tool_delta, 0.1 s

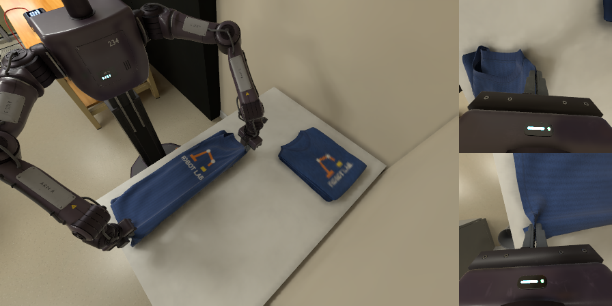R -385 874 183, 1 98 20, 76 -14 63, 3. L 88 874 586, -5 100 6, 66 8 -75, 3. Base. Camera 942, 0 84 54, 100 0 0

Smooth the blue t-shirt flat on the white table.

R498499501500499500497 L501502502500500500498 B500500500
